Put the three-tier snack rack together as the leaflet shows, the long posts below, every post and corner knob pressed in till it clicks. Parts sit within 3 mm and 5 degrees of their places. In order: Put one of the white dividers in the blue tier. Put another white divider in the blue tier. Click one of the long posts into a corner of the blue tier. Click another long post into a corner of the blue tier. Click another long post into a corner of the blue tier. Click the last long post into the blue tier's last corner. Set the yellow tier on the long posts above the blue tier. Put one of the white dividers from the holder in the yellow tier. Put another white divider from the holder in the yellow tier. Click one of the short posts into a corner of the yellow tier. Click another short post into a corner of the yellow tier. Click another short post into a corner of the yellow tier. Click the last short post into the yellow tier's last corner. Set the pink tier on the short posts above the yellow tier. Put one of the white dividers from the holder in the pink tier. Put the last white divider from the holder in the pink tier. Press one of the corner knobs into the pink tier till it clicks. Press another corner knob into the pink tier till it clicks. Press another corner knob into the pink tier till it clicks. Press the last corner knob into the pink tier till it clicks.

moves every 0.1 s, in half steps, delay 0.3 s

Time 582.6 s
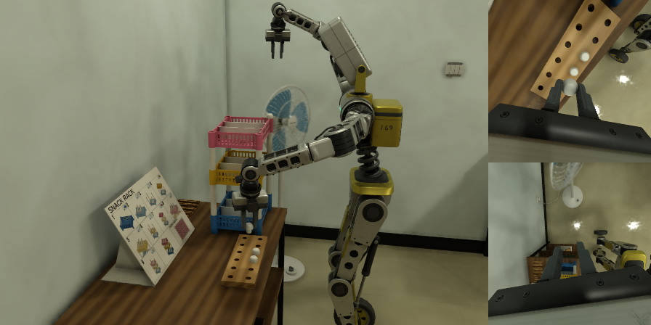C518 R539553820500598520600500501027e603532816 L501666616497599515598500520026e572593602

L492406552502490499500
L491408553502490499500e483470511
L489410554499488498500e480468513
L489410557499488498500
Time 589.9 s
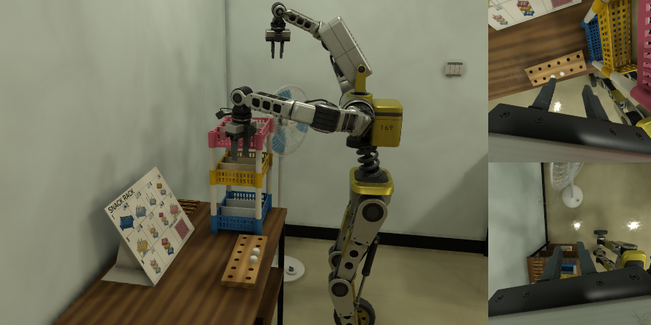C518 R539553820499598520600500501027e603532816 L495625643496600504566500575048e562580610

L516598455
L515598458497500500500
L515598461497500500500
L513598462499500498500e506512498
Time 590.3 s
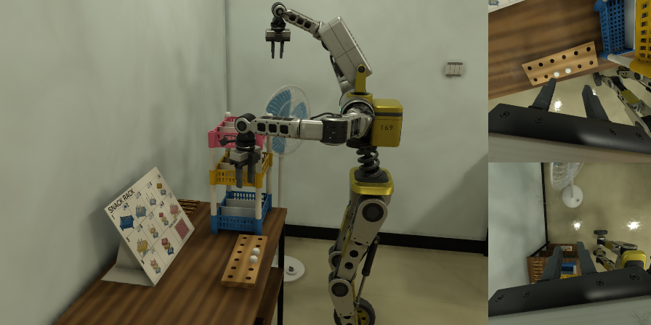C518 R539553820499598520600500501027e603532816 L499647633498600503566499576048e567587605

L513598462499500498500e502510499
L513598465e496522501
Re498502497 L514602466499498498500e491528505
L513600467499498498500
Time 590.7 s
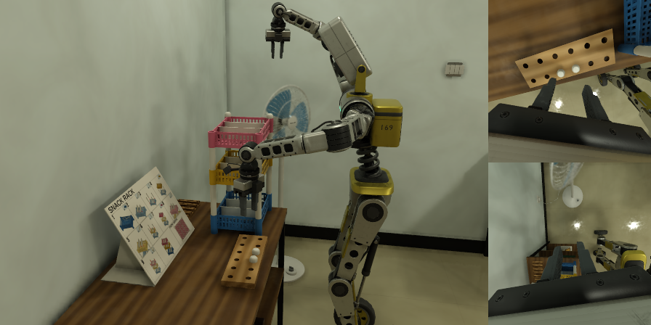C518 R539553820499598520600500501027e603532816 L502669624499600502566500575048e568591604

L512592470497500500500
L508556481
L502518493
hold
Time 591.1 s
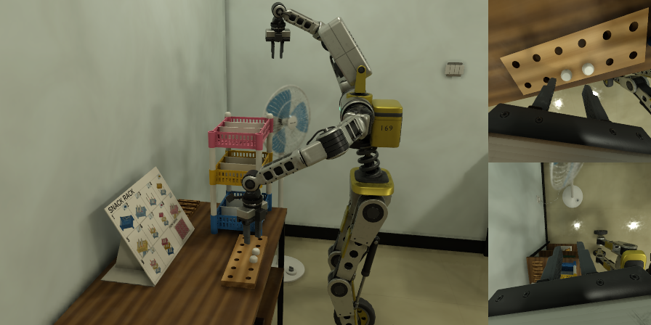C518 R539553820499598520600500501027e603533815 L505691617500600500565500576048e565597606

hold
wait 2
L498518501
L498538501
L498546501
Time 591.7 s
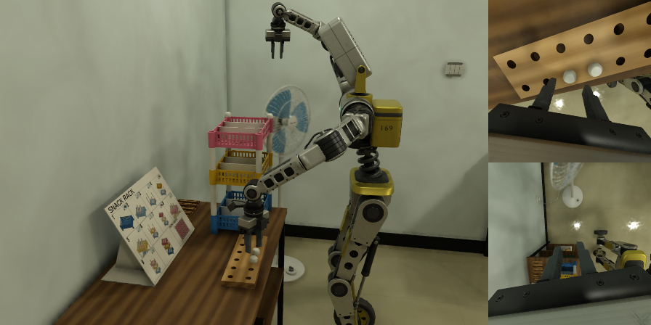C518 R539553820499598520600500501027e603533815 L505693616500600500565500576048e565598606

L498542501
L500530500500500500500
L500516500
hold
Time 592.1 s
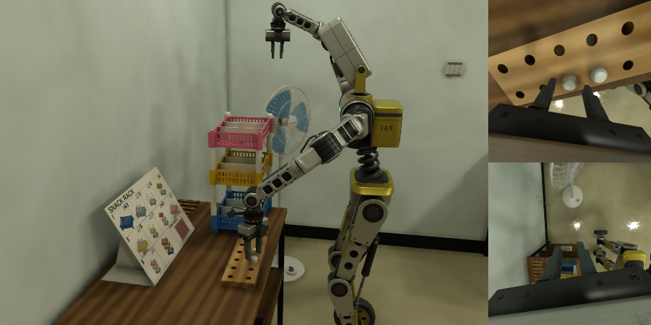C518 R539553820499598520600500501027e603533815 L505702616500600500565500576048e560602609

L500502500
L502500499500498500460
L502500499500500500460
L500500500500500500470
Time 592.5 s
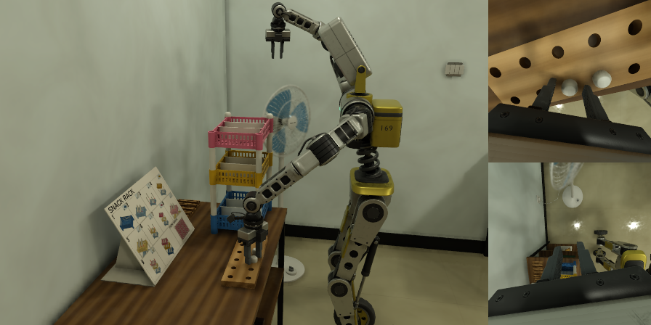C518 R539553820499598520600500501027e603533815 L505704616500600500565500576048e559603610

hold
L500496500
L500472500
L500446503
L500422513500492500500
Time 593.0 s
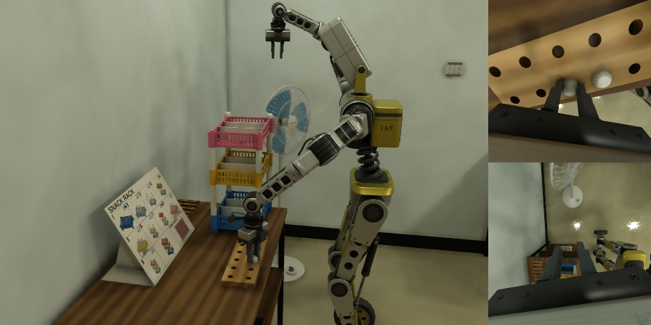C518 R539553820499598520600500501027e603533815 L505704616500600500565500576026e560602610

L498408524502486499500
L498404530500484497500
L499406531499482498500
L499406531500482500500
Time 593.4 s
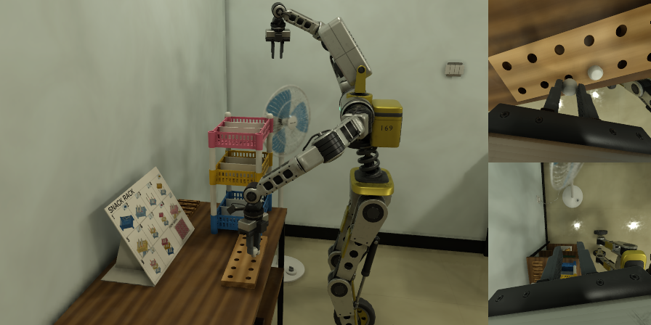C518 R539553820499598520600500501027e603533815 L505691618499600500562500579026e566597605

L501404530502482499500
L498404530500482497500
L496404531499482498500
L496404531500482500500
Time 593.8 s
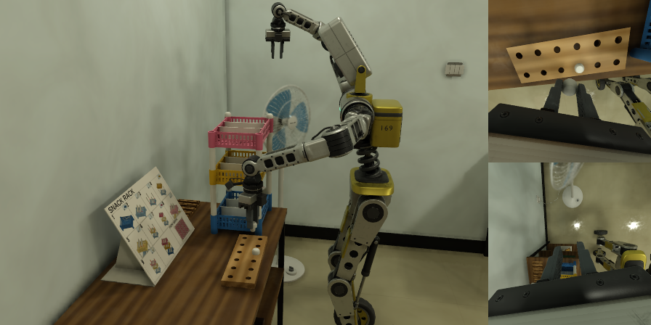C518 R539553820500598520600500501027e603533815 L504669625499600500551500586026e571593603

L496404531502482499500
L496406531502484499500
L495406532500484500500e481470512
L494406535499482498500e475464517
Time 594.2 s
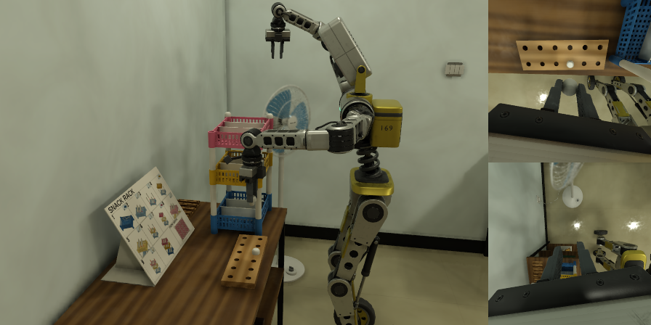C518 R539553820500598520600500501027e603533815 L504648631500600500538500593026e570590603

L494408538499482498500e475462520
L500412546500482500500
L506416553500482500500
L513420559500482500500
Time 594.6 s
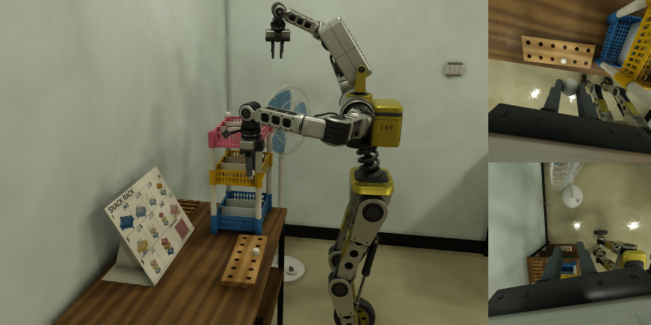C518 R539553820499598520600500501027e603532816 L503627639500600500525500597026e565583607

L517424560500482500500
L520432568500484500500
L525442577502484499500
L530464583500482497500e480460533
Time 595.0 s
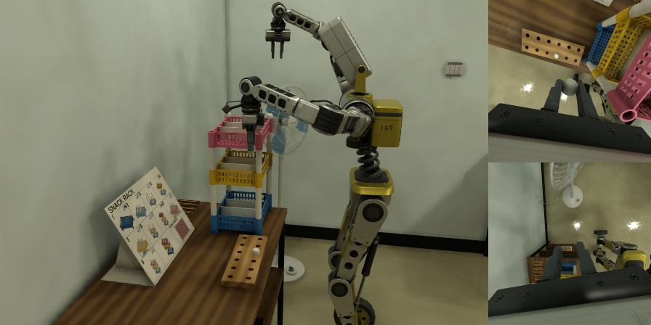C518 R539553820499598520600500501027e603532815 L505608651499600500511500599026e560575612

L530482583500484500500
L518494552500490500500
L505500516
hold
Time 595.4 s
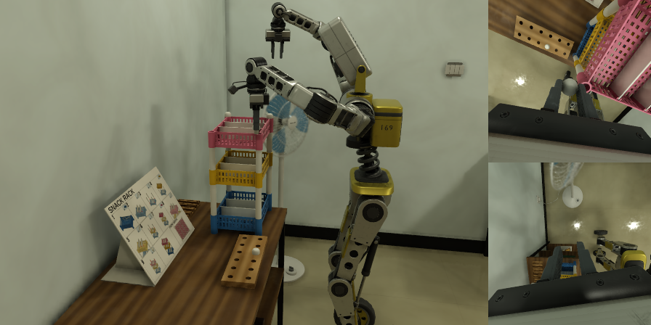C518 R539553820500598520600500501027e603532815 L511597668500600500498500600026e556567619

hold
L499508498501500504500
L497518500501500507500
L497524500
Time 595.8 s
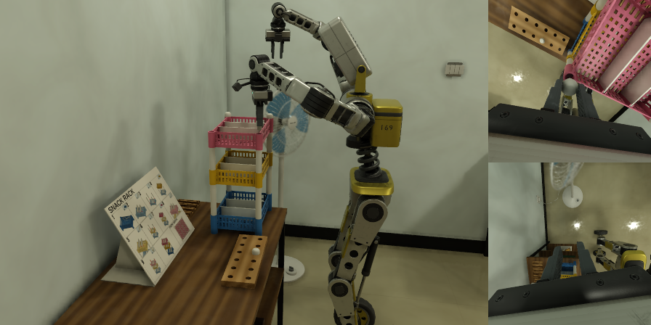C518 R539553820499598520600500501027e603532815 L512597672500600500495500600026e555567620

L499526498
L500526500
L500524500
L500526500
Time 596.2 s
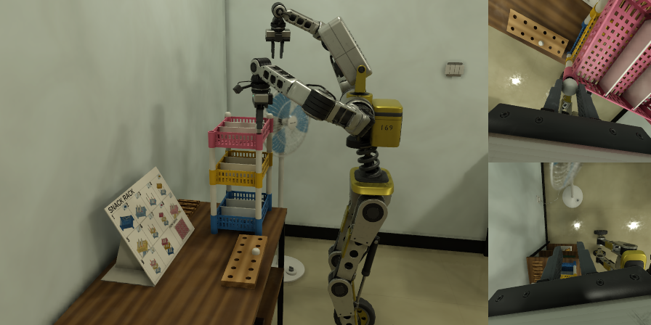C518 R539553820499598520600500501027e603532816 L512601672497600500495500600026e556569618

L500526500
L499528498500500500500
hold
hold
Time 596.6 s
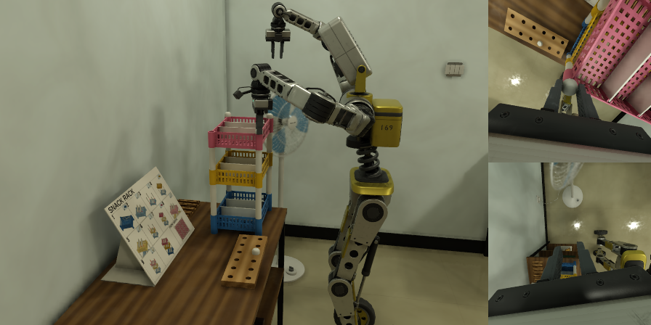C518 R540553820499598520600500501027e603532816 L512605672496600500495499600026e556570617

L500514500
L500502500499500496522
L500500500
hold
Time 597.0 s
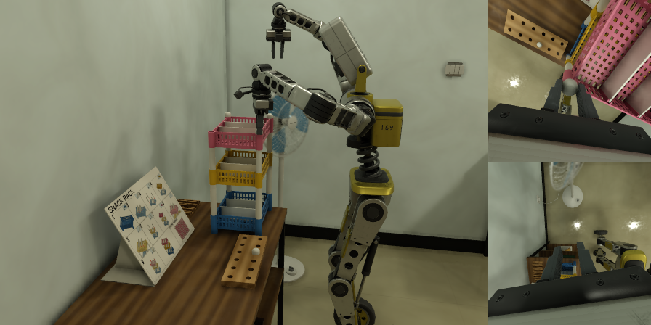C518 R540553820499598520600501501027e603532816 L512605672495600501495499600026e556570617

L502496499
L499494498
L499474498
L501452494
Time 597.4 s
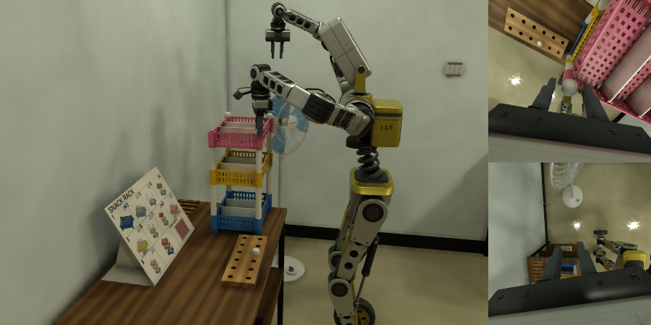C518 R539553820499598520600500501027e603532815 L512605672497600500495500600048e556570617

L500444467500500503500
L500454434e531490478
L498486413500500503500e543506464
L497520408500500503500e544526458
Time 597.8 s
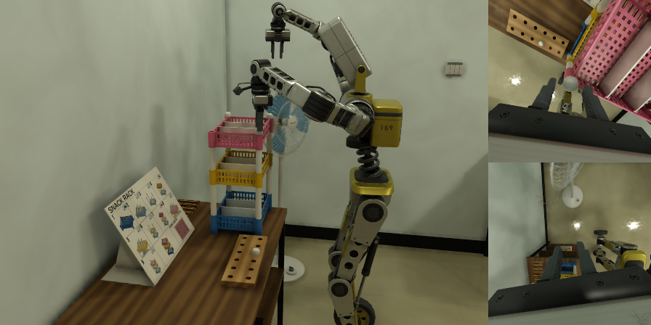C518 R539553820499598520600500501027e603532815 L512598671496600500495500600048e557568617

L496552420
L494572434500500503500
L495586451
L496592462500498503500
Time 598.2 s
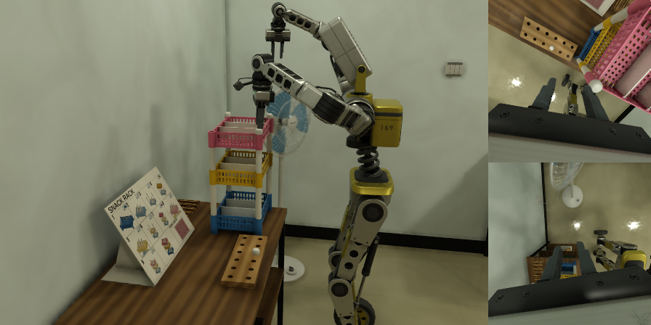C518 R539553820499598520600500501027e603532816 L511597652494600500495499600048e566573609

L497596470498498504500
L498596474
L496596478500500503500
L495598481
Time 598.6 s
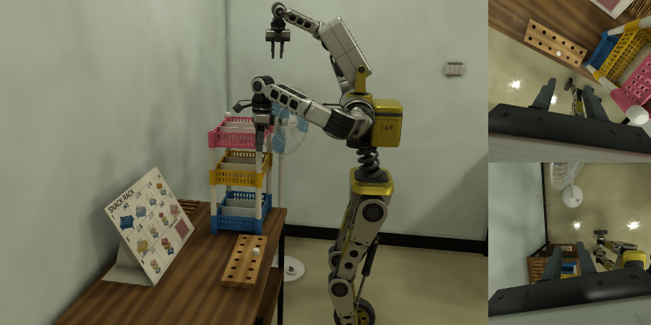C518 R539553820499598520600500501027e603532816 L510616642492600500494499600048e572584603

L496600482500498503500
L496598482501498504500
L496598482
L496598482500498503500
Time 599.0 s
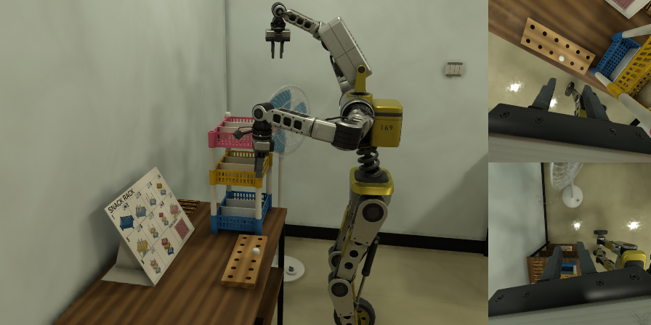C518 R539553820499598520600500501027e603532816 L509638637491600499494500600048e577590601

L496598485498500504500
L496598488499500506500
L496598488
L497598487500498503500
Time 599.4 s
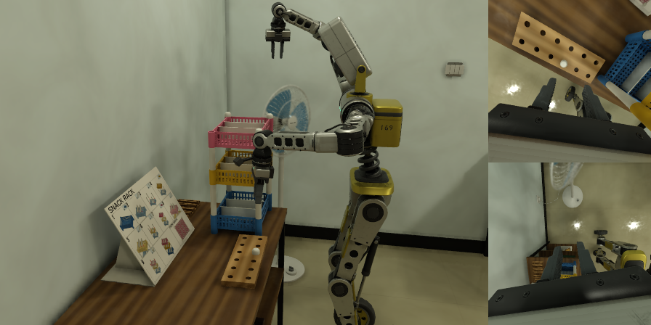C518 R539553820499598520600500501027e603532816 L508661633489599499493500600048e577594600

L497598487500498503500
L497592490501500504500
L498556494500500503500
hold
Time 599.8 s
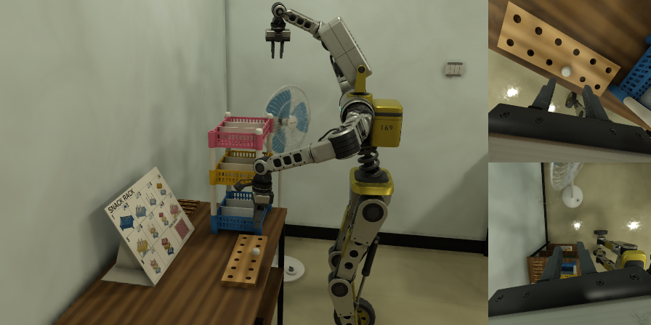C518 R539553820499598520600500501027e603532816 L508683630487599499492500600048e572596602

hold
hold
L500500500
hold
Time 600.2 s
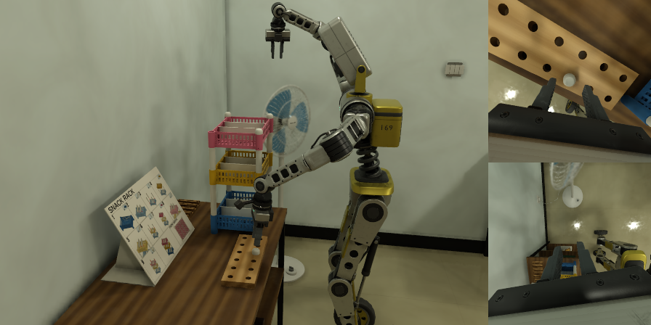C518 R539553820499598520600500501027e603532816 L507693629485599499492500600048e569598604

L501512502
L500530503
L498542501
L500544500
L500536500
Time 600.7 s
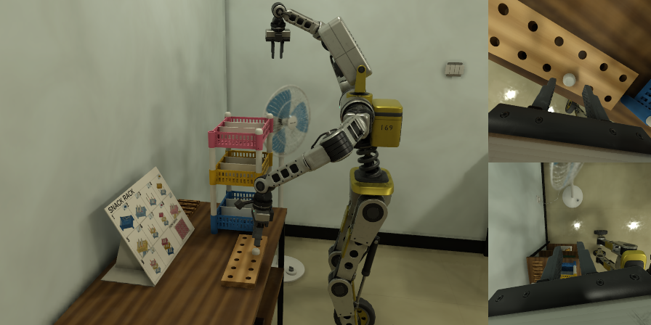C518 R539553820499598520600500501027e603532816 L507695630485599499492500600048e567598605

L500522500
L500510500
L500504500
hold
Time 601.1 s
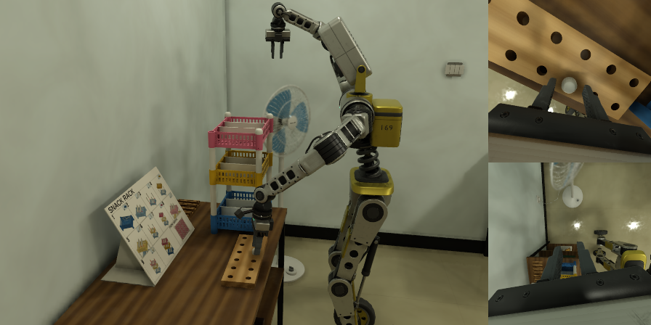C518 R539553820499598520600500501027e603532816 L507703630485599499492500600048e564601607

hold
L500500500500500500460
L500500500500500500460
L500500500500500500460
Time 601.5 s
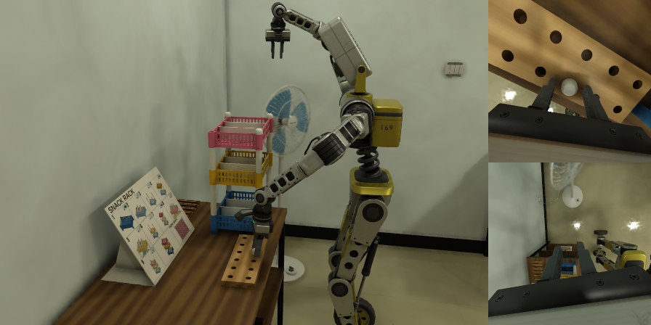C518 R539553820499598520600500501027e603532816 L507704630485599499492500600048e564601607

L500500500500500500490
L500486500500500500490
L500460500500500500490
L495432506
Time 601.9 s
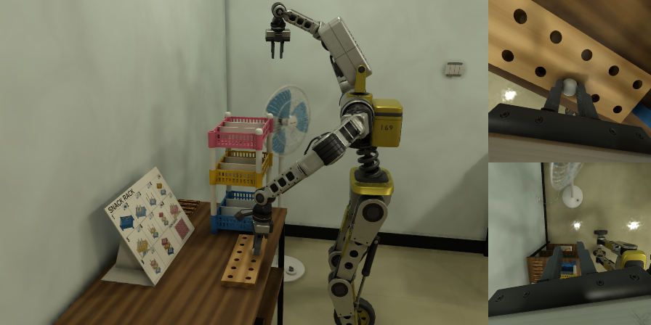C518 R539553820499598520600500501027e603532816 L507704630485599499492500600026e564601607

L488410514
L483400521
L482400522
L482400522500502500500
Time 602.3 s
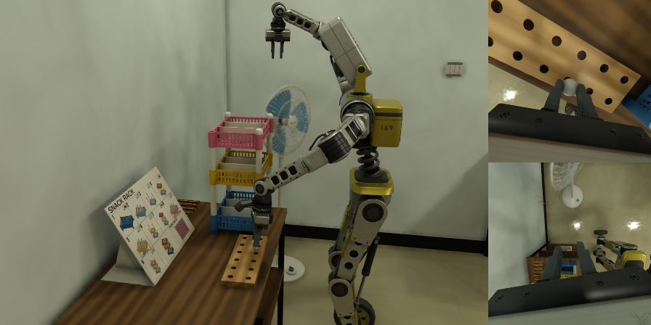C518 R539553820499598520600500501027e603532816 L506690631485599499492500600026e569598604

L480400523
L478400524
L478402524
L478402527
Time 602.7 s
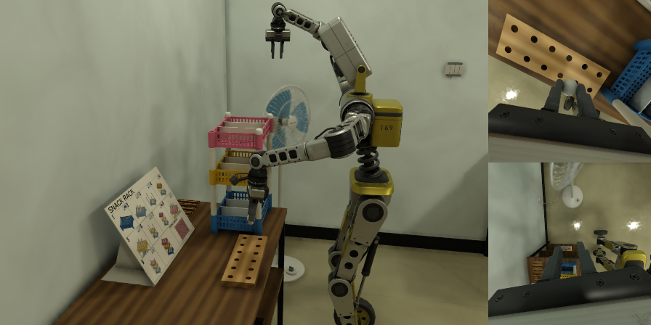C518 R539553820499598520600500501027e603532815 L502668636484599499493500600026e571594603

L477402528
L475402530502502499500
L475404530e467462523
L473406534e464456528
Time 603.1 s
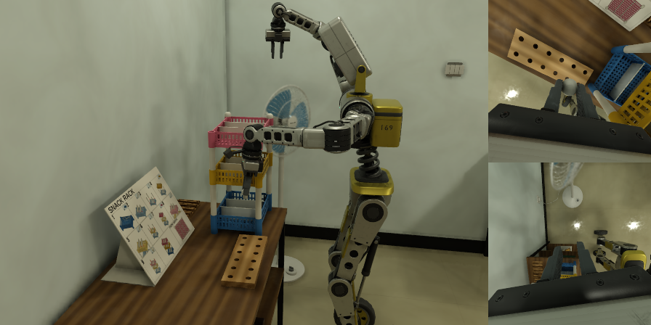C518 R539553820499598520600500501027e603532815 L497645642485599499493500600026e567590605

L470408539e459460535
L466412544
L460416549
L457422556498502501500
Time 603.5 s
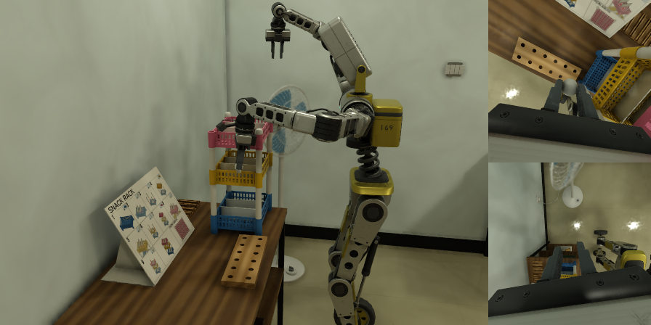C518 R539553820499598520600500501027e603532816 L491624649485599500494499600026e559582611

L457426559
L455430563
L450438567500500500500
L445458576
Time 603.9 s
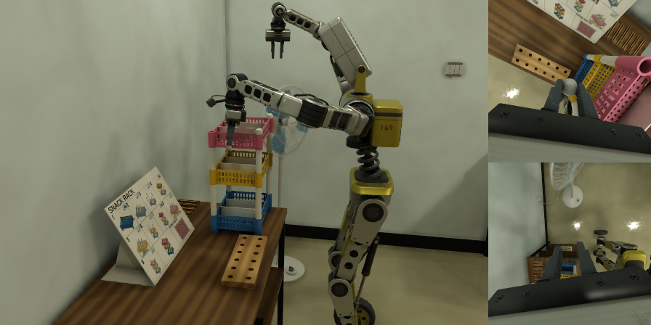C518 R539553820499598520600500501027e603532815 L482606661485599499495500600026e548573624

L442482581
L454498564
L478502530
hold
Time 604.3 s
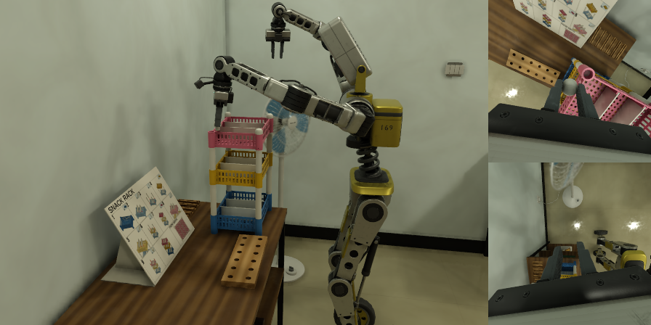C518 R539553820499598520600500501027e603532815 L471597678486599500495500600026e538566646

hold
hold
L498508501500502500500
L500516500
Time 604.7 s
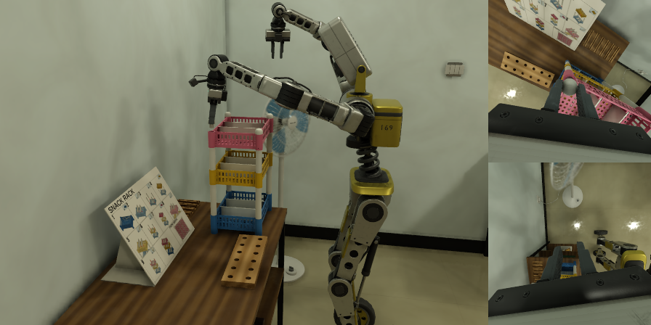C518 R539553820499598520600500501027e603532815 L468597681485599500495500600026e536566650

L499522498
L499524498
L500526500
L500526500
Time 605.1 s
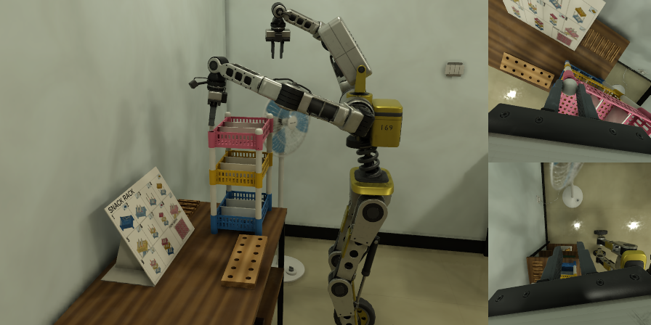C518 R539553820499598520600500501027e603532816 L468600682485599500496500600026e536568649

L500526500
L500526500
L499526498
L499526498
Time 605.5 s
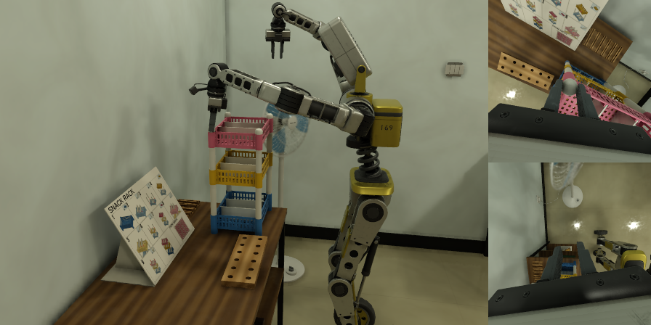C518 R539553820499598520600500501027e603532815 L468604682484599500496499600026e536570647

hold
hold
L499512498
L499502498499500496522
L499500498
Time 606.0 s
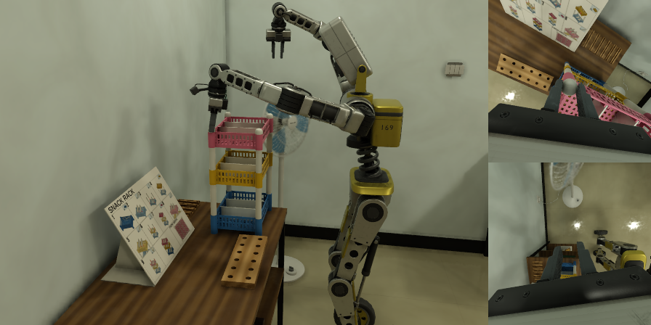C518 R540553820499598520600501501027e603532816 L468604682483599500496500600026e536570646

hold
L503496500
L501494502
L500474500
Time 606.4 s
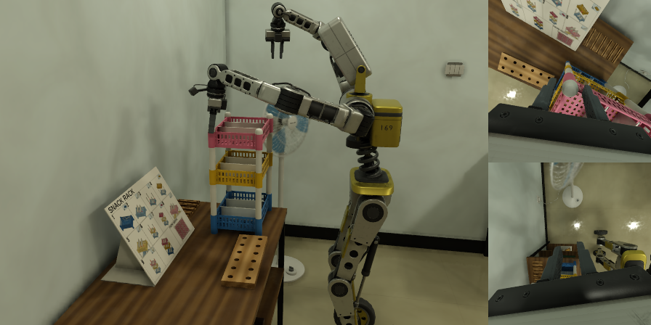C518 R539553820499598520600500501027e603532815 L467605682485599499495500600048e536570647

L504450499500500500535
L528434493
L554428488
L565424482
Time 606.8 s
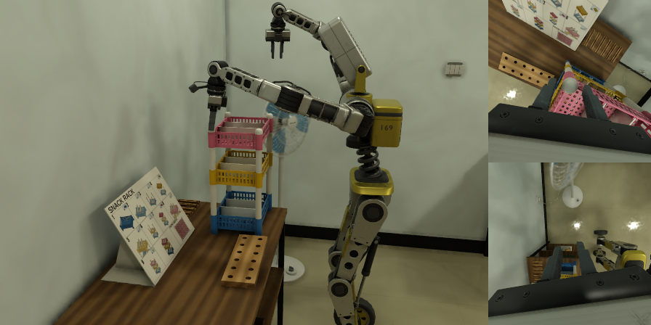C518 R539553820500598520600500501027e603532815 L468599681485599499495500600053e536567649

L565426482e538456468
L566426484e548444473
L563430486e548446480
L538458490e530468489
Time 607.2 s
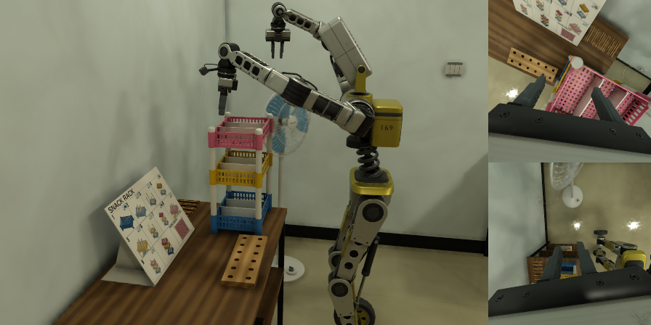C518 R539553820500598520600500501027e603532815 L481582678485599499495500600083e543559642

L512488496
hold
hold
hold
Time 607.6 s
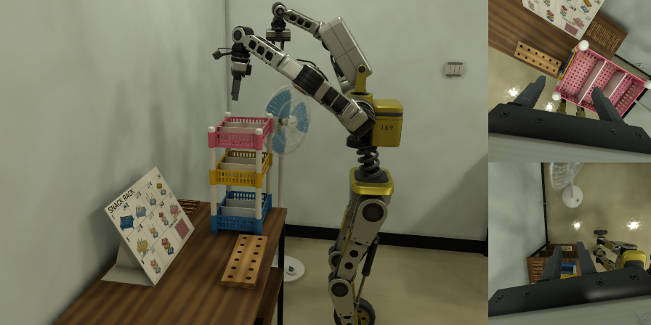C518 R539553820499598520600500501027e603532816 L490573676485599499495500600083e550552639

hold
hold
L498500501
hold
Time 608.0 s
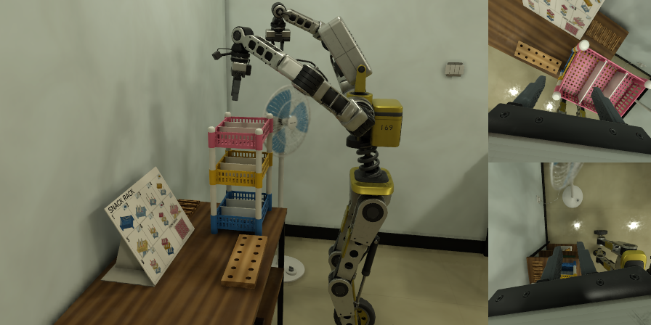C518 R539553820499598520600500501027e603532816 L490573676485599499495500600083e550552639

hold
hold
hold
hold
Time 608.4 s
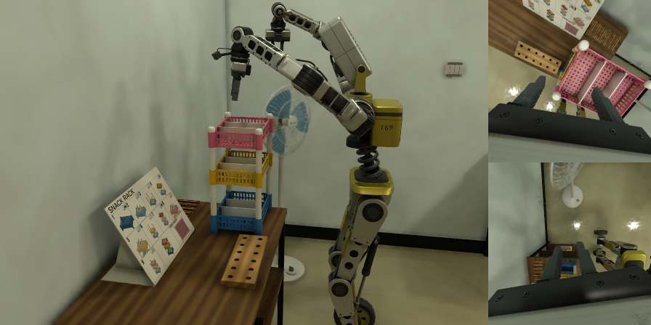C518 R539553820499598520600500501027e603532816 L489573676485599499495500600083e550552639

hold
hold
hold
hold
